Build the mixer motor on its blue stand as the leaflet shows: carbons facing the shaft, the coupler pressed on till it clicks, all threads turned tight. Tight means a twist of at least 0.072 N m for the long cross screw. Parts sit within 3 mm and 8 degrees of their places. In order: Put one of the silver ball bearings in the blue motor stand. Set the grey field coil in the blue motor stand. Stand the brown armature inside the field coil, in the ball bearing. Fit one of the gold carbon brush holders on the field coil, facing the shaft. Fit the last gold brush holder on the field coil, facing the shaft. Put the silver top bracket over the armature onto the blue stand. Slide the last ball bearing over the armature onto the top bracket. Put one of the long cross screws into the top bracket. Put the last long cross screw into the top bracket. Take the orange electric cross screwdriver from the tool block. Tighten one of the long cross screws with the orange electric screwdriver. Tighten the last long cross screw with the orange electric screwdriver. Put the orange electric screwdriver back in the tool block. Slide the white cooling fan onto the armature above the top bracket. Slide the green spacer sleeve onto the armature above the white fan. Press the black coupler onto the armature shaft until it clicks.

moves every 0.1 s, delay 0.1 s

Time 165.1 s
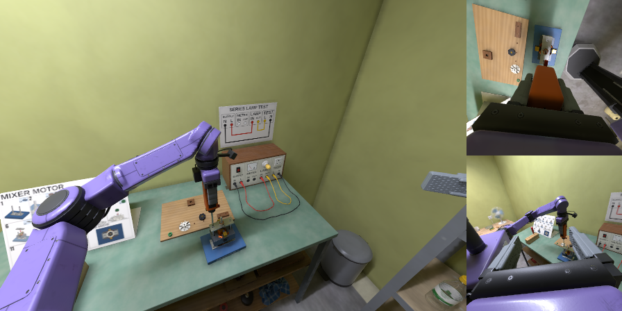C530 R562537284409507541541499591094e630588201 L479601352500600501538501408046e410572312

L500508501
hold
hold
hold
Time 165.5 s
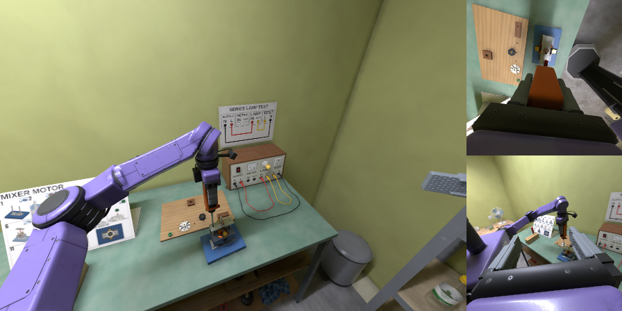C530 R562537284409507541541499591094e630588201 L479601352500600501538501408046e410572312

hold
hold
L500507501
L500508501
